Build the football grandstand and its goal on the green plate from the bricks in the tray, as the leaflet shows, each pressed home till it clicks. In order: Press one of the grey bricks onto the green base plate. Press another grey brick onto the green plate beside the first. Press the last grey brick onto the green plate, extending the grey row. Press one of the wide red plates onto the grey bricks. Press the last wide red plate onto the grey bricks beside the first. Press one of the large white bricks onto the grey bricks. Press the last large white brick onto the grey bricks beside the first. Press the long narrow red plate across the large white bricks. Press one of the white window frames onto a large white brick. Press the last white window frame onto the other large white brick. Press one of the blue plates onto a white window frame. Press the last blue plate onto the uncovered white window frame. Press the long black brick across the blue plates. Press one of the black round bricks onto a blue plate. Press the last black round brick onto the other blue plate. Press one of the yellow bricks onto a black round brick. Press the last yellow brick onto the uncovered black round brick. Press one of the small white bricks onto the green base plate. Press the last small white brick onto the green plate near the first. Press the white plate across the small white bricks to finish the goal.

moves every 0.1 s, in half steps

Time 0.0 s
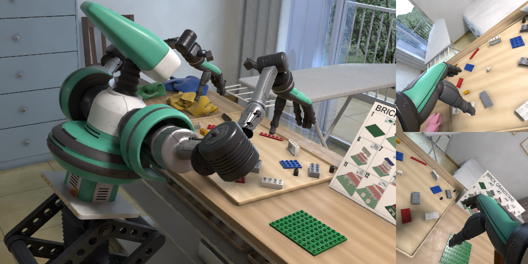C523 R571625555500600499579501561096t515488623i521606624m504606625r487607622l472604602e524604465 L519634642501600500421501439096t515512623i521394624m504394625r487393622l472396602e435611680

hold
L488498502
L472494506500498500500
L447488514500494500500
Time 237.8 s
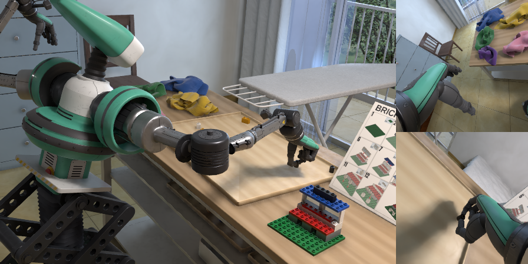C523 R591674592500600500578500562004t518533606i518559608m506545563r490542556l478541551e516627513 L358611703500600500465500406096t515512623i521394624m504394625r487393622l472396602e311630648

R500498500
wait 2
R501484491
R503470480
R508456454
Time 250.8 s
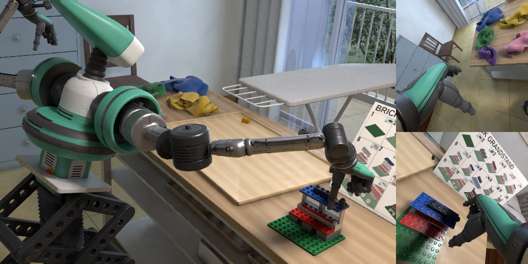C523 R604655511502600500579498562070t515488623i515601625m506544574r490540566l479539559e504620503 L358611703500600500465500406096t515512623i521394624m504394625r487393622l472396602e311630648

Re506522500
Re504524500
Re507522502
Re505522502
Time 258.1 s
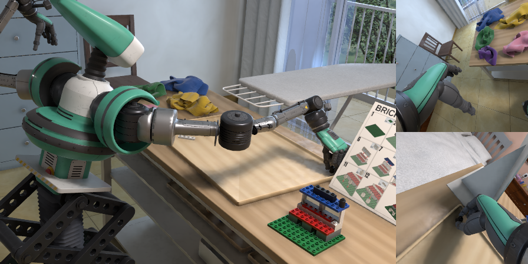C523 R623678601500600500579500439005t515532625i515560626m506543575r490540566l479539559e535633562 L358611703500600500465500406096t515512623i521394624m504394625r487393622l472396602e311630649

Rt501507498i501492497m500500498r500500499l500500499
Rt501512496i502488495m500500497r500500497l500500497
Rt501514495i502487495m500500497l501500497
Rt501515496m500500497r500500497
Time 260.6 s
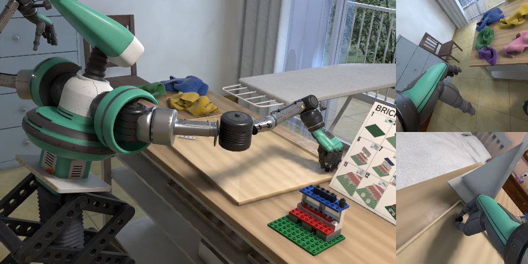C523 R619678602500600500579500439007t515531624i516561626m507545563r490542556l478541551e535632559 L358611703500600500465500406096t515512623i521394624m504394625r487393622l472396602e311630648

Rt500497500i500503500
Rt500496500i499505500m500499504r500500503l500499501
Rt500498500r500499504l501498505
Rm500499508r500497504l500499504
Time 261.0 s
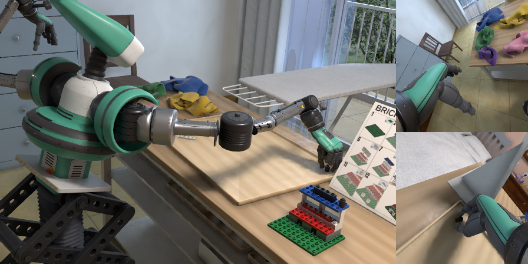C523 R619678602500600500579500439012t515528624i515566626m507544566r490541560l479540554e535632559 L358611703500600500465500406096t515512623i521394624m504394625r487393622l472396602e311630648

Rr500499505l500499502
R500498500r500499505l500500502
Rm499500502r500501503
R500496500m499500502r500500502
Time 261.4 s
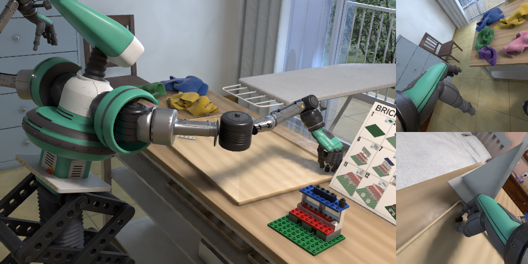C523 R619678602500600500579500439012t515528624i515566626m506543572r490540564l478540557e535632559 L358611703500600500465500406096t515512623i521394624m504394625r487393622l472396602e311630648

R498492501m500500502r500500502l500500502
R498484501m500500502
R500476500
R500472500l501500501
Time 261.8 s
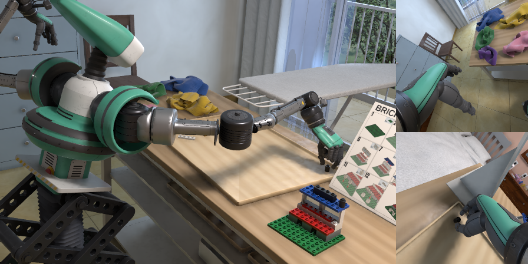C523 R619674602500600500579500439012t515528624i515567626m506543574r490540566l478540558e535631559 L358611703500600500465500406096t515512623i521394624m504394625r487393622l472396602e311630648

R500474500
R500480500
hold
hold
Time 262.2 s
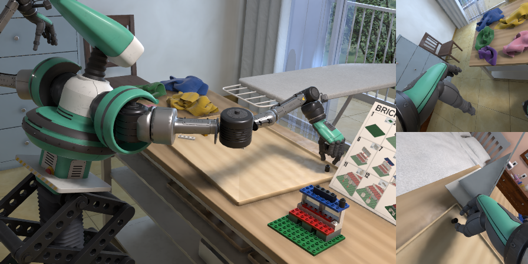C523 R619671602500600500579500439012t515528624i515567626m506543574r490540566l479540559e535630560 L358611703500600500465500406096t515512623i521394624m504394625r487393622l472396602e311630648

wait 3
Rt500496501i500505501
Rt500484502i499518502
Rt500470501i500528500
Rt500466498i500529498
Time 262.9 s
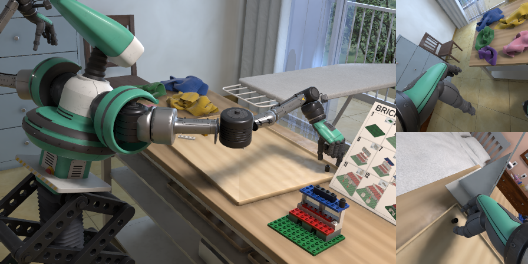C523 R619671602500600500579500439037t515512627i514584628m506543574r490540566l479540559e535630560 L358611703500600500465500406096t515512623i521394624m504394625r487393622l472396602e311630648

Rt500476496i501521496
hold
hold
hold
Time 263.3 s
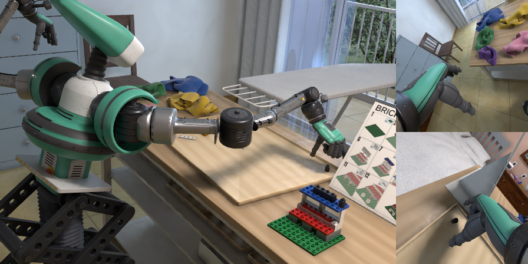C523 R619671602500600500579500439071t515488623i515606624m506543574r490540566l479540559e535630560 L358611703500600500465500406096t515512623i521394624m504394625r487393622l472396602e311630648

Ri500501500
hold
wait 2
R499498498500498500500t500509501i500496501
R499496498500496500500t500515502i500491502
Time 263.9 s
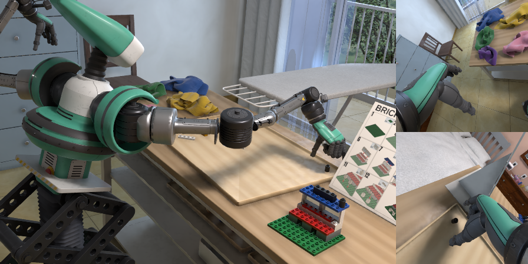C523 R619671602500600500580500440065t515493624i515603625m506543574r490540566l479540559e535630560 L358611703500600500465500406096t515512623i521394624m504394625r487393622l472396602e311630648

R499498498500494500500t501515498i500489501
R500500500500494500500t500513492i500487497
R499502498500492500500t501512484i500488492
R499502498500490500500t500510486i500488485
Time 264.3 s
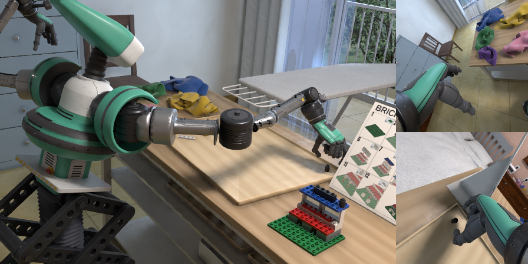C523 R619671602500600500583500444037t516512613i515585620m506543574r490540566l479540559e535630558 L358611703500600500465500406096t515512623i521394624m504394625r487393622l472396602e311630648

R499502498500490500500t501510490i501489486
R500502500500490500500t501511496i501490491
R499502498500490500500t501507499i501490497
R500504500500492500500i501494499
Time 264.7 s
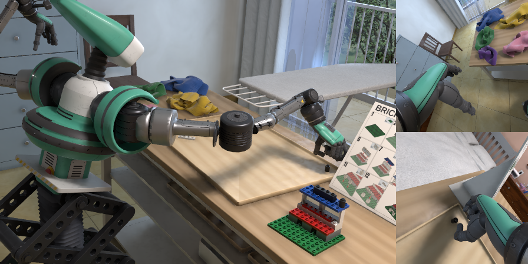C523 R619672602500600500587500450019t517523607i517571608m506543574r490540566l479540559e535630555 L358611703500600500465500406096t515512623i521394624m504394625r487393622l472396602e311630648

R500504500500492500500t500500499i501495500
R499504498500490500500t500500499
R499504498500490500500
R498504501500490500500i500499499
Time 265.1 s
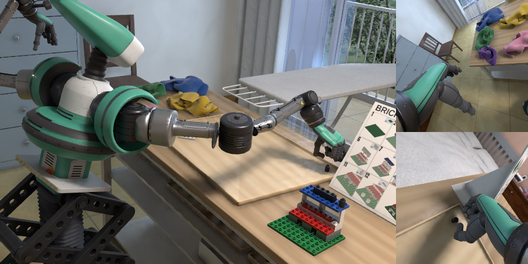C523 R619673602500600500590500456017t517523606i517568608m506543574r490540566l479540559e535631553 L358611703500600500465500406096t515512623i521394624m504394625r487393622l472396602e311630648

R498506501500490500500t500503500i500496499m500500499r500500498l500500499
R499506498500492500500t500500501i500499500m500501500r500500499l500500501
R499504498500494500500t500503499i500498499r500500499l500499500
R499504498500494500500t501501500i500502500m500500501r500500501l500500501
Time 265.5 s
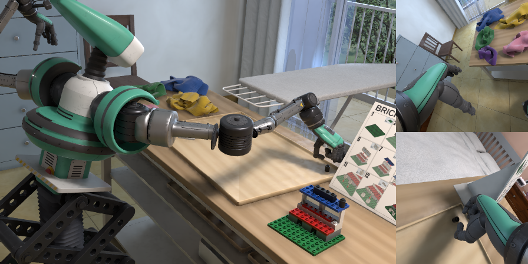C523 R619674602500600499592500461014t517526606i517566607m506544574r490540565l479539559e535631551 L358611703500600500465500406096t515512623i521394624m504394625r487393622l472396602e311630648

R500504500
R500504500500498500500t500500501
hold
hold
hold
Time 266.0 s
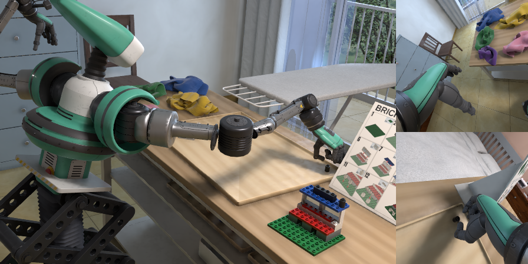C523 R619675602500600499593500462015t517526607i517568607m506543574r490540566l479539560e534632551 L358611703500600500465500406096t515512623i521394624m504394625r487393622l472396602e311630648

R500504500502500499500
R503508501
R502516499
R500520500
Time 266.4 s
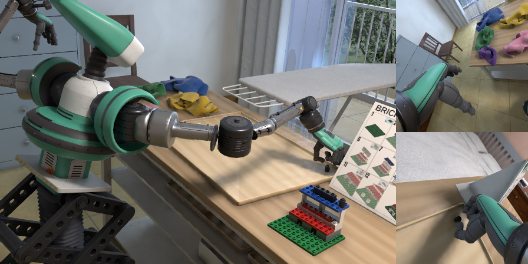C523 R619677602500600500593500462015t517526607i517568607m506543574r490540566l479539560e534632550 L358611703500600500465500406096t515512623i521394624m504394625r487393622l472396602e311630648

R500522500
R500518500
R500514500
R500510500
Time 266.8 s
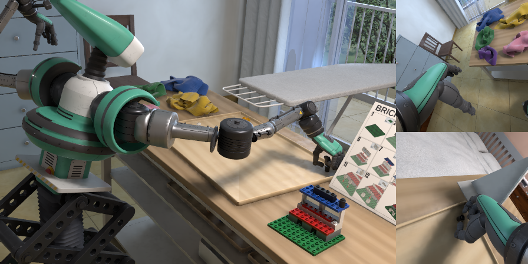C523 R619681602500600500593500462015t517526607i517568607m506543574r490540566l479539560e534634550 L358611703500600500465500406096t515512623i521394624m504394625r487393622l472396602e311630648

R500506500
hold
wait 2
Rt500505500i500496501
hold
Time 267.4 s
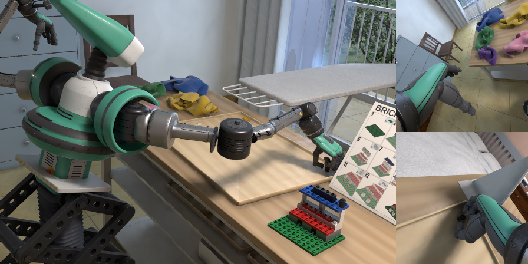C523 R619682602500600500593500462013t517527607i517567608m506543574r490540566l479539560e534634550 L358611703500600500465500406096t515512623i521394624m504394625r487393622l472396602e311630648

Ri500495500
Ri501494500
hold
Rt501502500i501495500
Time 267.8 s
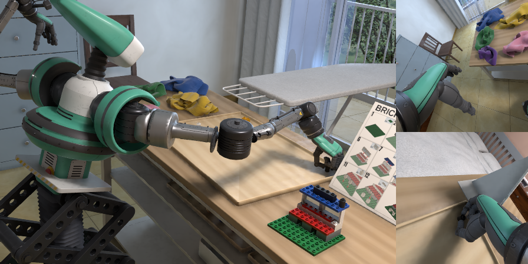C523 R619682602500600500593500462006t517531607i518560608m506543574r490540566l479539560e534634550 L358611703500600500465500406096t515512623i521394624m504394625r487393622l472396602e311630648

Ri500499500
Rt500500499i500498499r500500499
Rt500502498i501496497m500500497r500500497l500500498
Rt500504497i501494496l501500497
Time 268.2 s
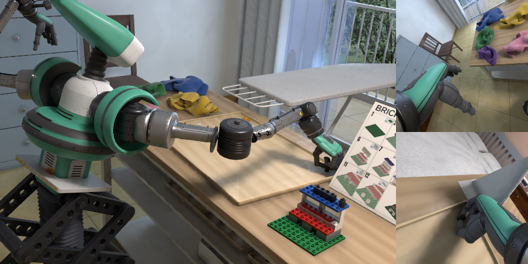C523 R619682602500600500593500462005t518531606i518559608m506543573r490540565l478539559e534634550 L358611703500600500465500406096t515512623i521394624m504394625r487393622l472396602e311630648

Rt500505498i501494498m500500497r500500497
Rm500500497r500500497l501501497
Ri501494498m500500497r500500497
Ri501494497m500500497r500500497l500500498
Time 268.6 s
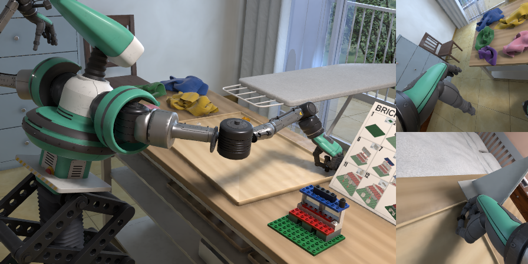C523 R619682602500600500593500462003t518533606i519559608m506543569r490540561l479540555e534634550 L358611703500600500465500406096t515512623i521394624m504394625r487393622l472396602e311630648

R500498500m500500497r500500497l500500498
R500494500
R498486501m500500497r500501498l500501498
R497480499
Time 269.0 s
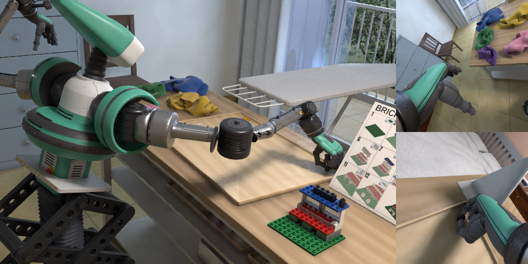C523 R619680602500600500593500462003t518533606i519559608m506543566r490540558l479541553e534634550 L358611703500600500465500406096t515512623i521394624m504394625r487393622l472396602e311630648

R499476498
R500472500m500501498r499501499l500501498
R500474500e500486500
R500480500
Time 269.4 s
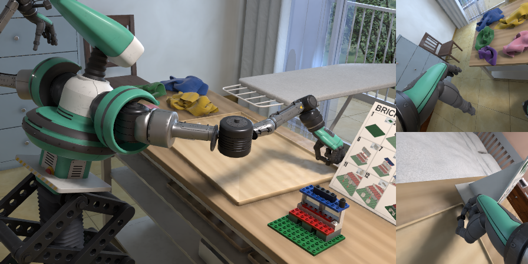C523 R619675602500600500593500462004t518533606i519559608m506544563r490541557l478542551e534632550 L358611703500600500465500406096t515512623i521394624m504394625r487393622l472396602e311630648

R500488500m500501499r500501499
R500494500
hold
hold
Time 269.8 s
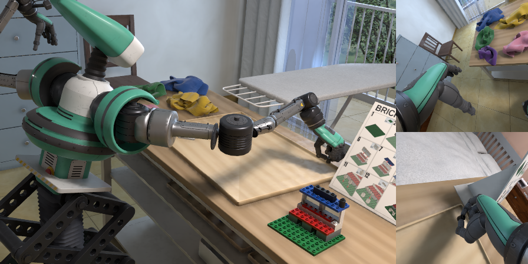C523 R619674602500600500593500462004t518533606i519559608m506545562r490542556l478542551e534631550 L358611703500600500465500406096t515512623i521394624m504394625r487393622l472396602e311630649

hold
R497482499500498500500
R492460497
R483436489500494500500
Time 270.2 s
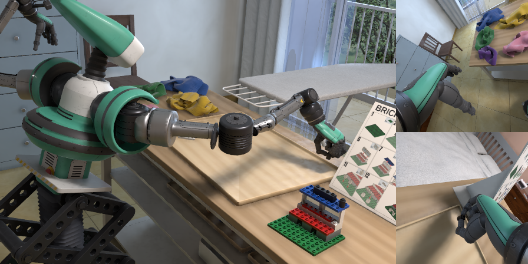C523 R618668601500600500593500464004t518533606i519559608m506545562r490542556l478542551e534630550 L358611703500600500465500406096t515512623i521394624m504394625r487393622l472396602e311630649

R471424481499488498500
R455418468499482498500
R444420460500478500500
R438426449498472501500
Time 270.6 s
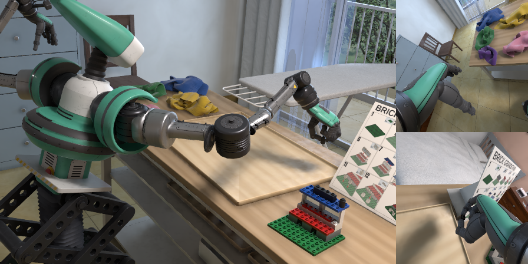C523 R608652595501600500597499477004t518533606i519559608m506545562r490542556l478542551e531627538 L358611703500600500465500406096t515512623i521394624m504394625r487393622l472396602e311630649

R435434443498468501500
R436442435498466501500
R438450428498464501500
R444458421498462501500
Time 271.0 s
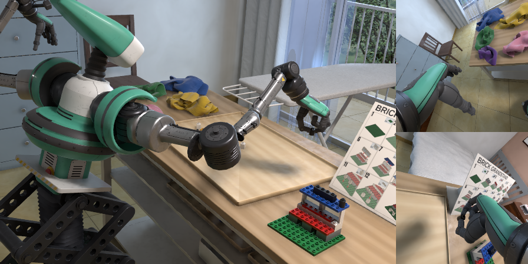C523 R595640581502600499600498501004t518533606i519559608m506545562r490542556l478542551e523627521 L358611703500600500465500406096t515512623i521394624m504394625r487393622l472396602e311630649

R449466419498462501500
R459474415498462501500
R466480412500462500500e443520441
R475490407501462502500e445524451
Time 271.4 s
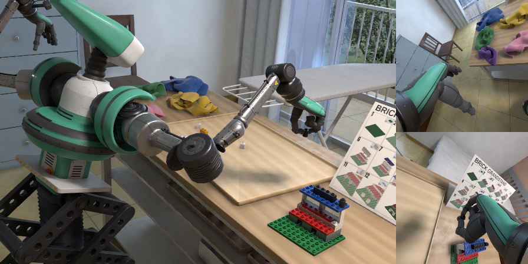C523 R587635563503600499596497528004t518533606i519559608m506545562r490542556l478542551e510629507 L358611703500600500465500406096t515512623i521394624m504394625r487393622l472396602e311630649

R482500404500462500500e445524457
R490512401500462500500e447520463
R496524401500464500500e458520473
R504540411500468500500
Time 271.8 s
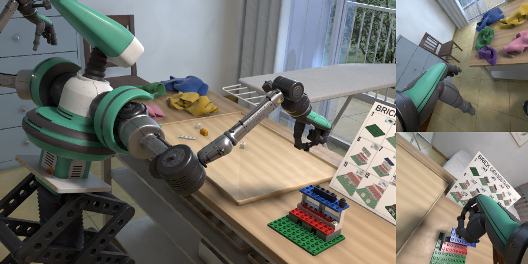C523 R585639543504600500585497552004t518533606i519559608m506545562r490542556l478542551e500634499 L358611703500600500465500406096t515512623i521394624m504394625r487393622l472396602e311630648

R507556424499474498500
R506558448499482498500
R503556469500490500500
R501542487
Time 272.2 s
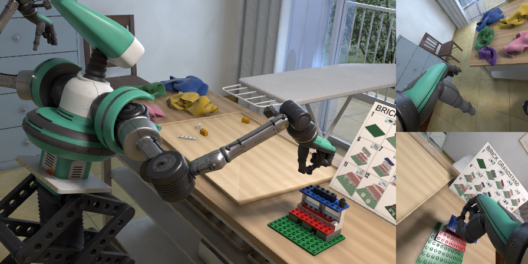C523 R586651533504600500579497562004t518533606i519559608m506545562r490542556l478542551e494637496 L358611703500600500465500406096t515512623i521394624m504394625r487393622l472396602e311630649

R501528497
R500512500
hold
hold
hold
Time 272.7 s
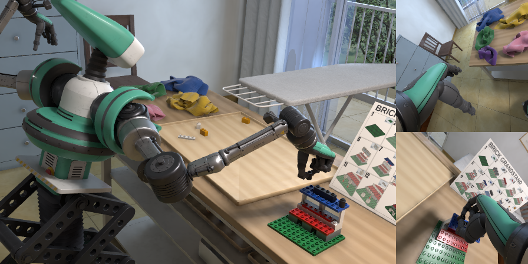C523 R586653533504600500579497562004t518533606i519559608m506545562r490542556l478542551e492637496 L358611703500600500465500406096t515512623i521394624m504394625r487393622l472396602e311630649

R501504502500498500500
R501508504
R501508504
R501508502
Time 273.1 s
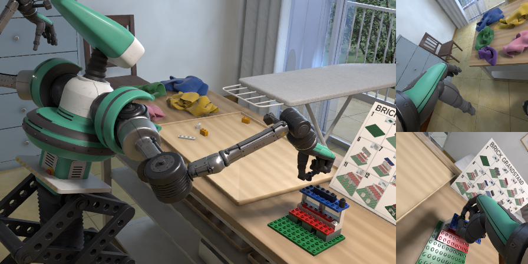C523 R586654533504600500578497562004t518533606i519559608m506545562r490542556l478542551e492637496 L358611703500600500465500406096t515512623i521394624m504394625r487393622l472396602e311630649

R500512500
R500516500
R500516500i501493496r500501500
R500514500
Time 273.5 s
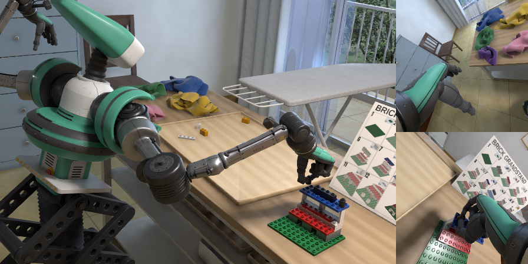C523 R587657533504600500578497562004t518533606i519559608m506545562r490542556l478542551e491638495 L358611703500600500465500406096t515512623i521394624m504394625r487393622l472396602e311630649

R500510500e503510501
R500508500e503506501
R500506500e500502500
R499510498
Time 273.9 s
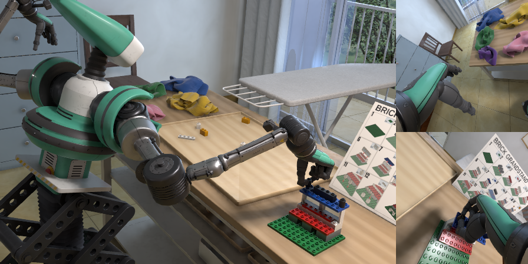C523 R587659533504600500578497562004t518533606i518559608m506545562r490543556l478542551e491639495 L358611703500600500465500406096t515512623i521394624m504394625r487393622l472396602e311630648

hold
hold
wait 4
R500502500
hold
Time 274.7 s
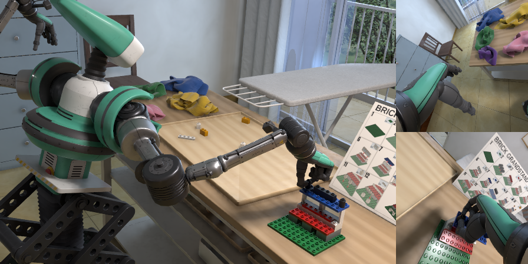C523 R587660533504600500578497562004t518533606i518559608m506545562r490543556l478542551e491639495 L358611703500600500465500406096t515512623i521394624m504394625r487393622l472396602e311630649

hold
R502500499t500506497i502490494m500500501l500500501
R503500497t500508496i502489493
R504500499
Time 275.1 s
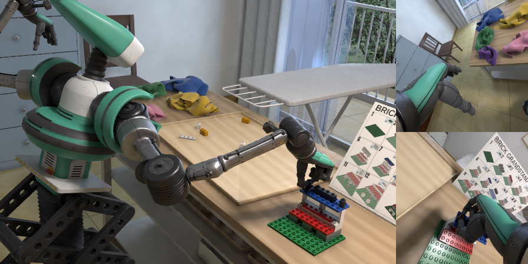C523 R587660533504600500578497562004t518533606i518559608m506545563r490543556l478542551e491639495 L358611703500600500465500406096t515512623i521394624m504394625r487393622l472396602e311630649

hold
R501500502l501500500
R499500503
R497500503
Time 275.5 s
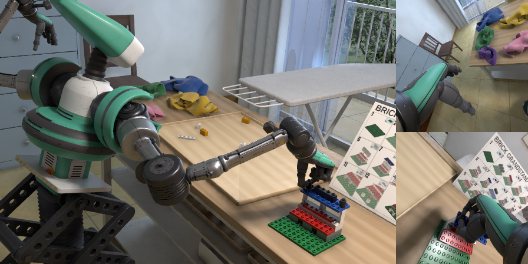C523 R587660533504600500578497562004t517533606i518559608m506545563r490543556l478542551e491639495 L358611703500600500465500406096t515512623i521394624m504394625r487393622l472396602e311630649

R496500501
R497500499
R499500496
R500500496
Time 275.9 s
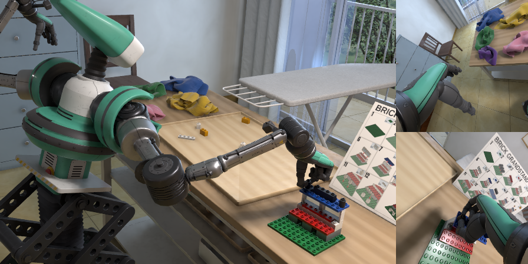C523 R586660533504600500578497562004t517533606i518559608m506545563r490543556l478542551e491639495 L358611703500600500465500406096t515512623i521394624m504394625r487393622l472396602e311630649

R500500496
R502500499
hold
R501504502
R501506502
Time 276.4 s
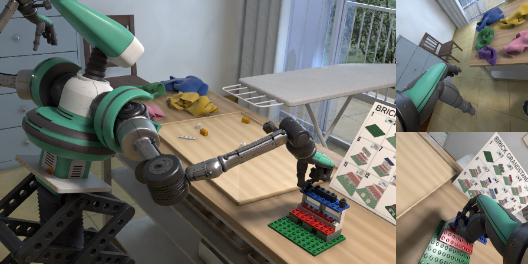C523 R587660533504600500578497562004t517533606i518559608m506545563r490543556l478542551e491639495 L358611703500600500465500406096t515512623i521394624m504394625r487393622l472396602e311630649

hold
hold
hold
R502504499
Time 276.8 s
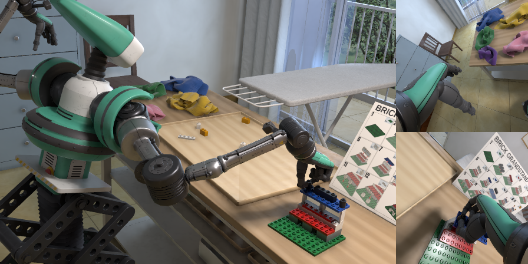C523 R587660533504600500578497562004t517533606i518559608m506545563r490543556l478542551e491639495 L358611703500600500465500406096t515512623i521394624m504394625r487393622l472396602e311630649

R501504497
R501508497
R501512497
R502512499
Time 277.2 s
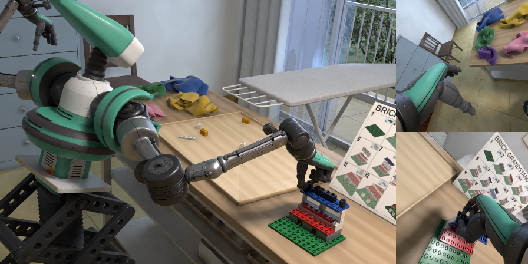C523 R587661533504600500578496562004t517533606i518559608m506545563r490543556l478542551e490639495 L358611703500600500465500406096t515512623i521394624m504394625r487393622l472396602e311630649

hold
R502506499
R502504499
hold
hold
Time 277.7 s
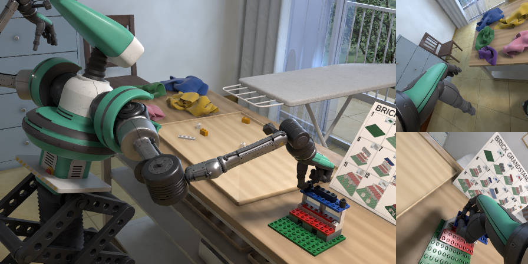C523 R587661533504600500578497562004t517533606i518559608m506545563r490543556l478542551e491639495 L358611703500600500465500406096t515512623i521394624m504394625r487393622l472396602e311630649

R500500500
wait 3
Rt500507497i502490495
R500502500t500503499i501496498
R500504500t500499500i500501500
hold
Rt500497501i500502500
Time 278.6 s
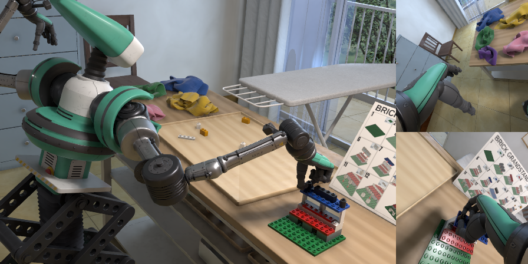C523 R587661533504600500578497562006t517532606i518560608m506545563r490543556l478542551e490639495 L358611703500600500465500406096t515512623i521394624m504394625r487393622l472396602e311630649

Rt500497501i500502500
Rt500495500i499504500
Rt500497500i499504500m500499502r500499501l500499501
Rt500499500m500499505r500500503l500500503
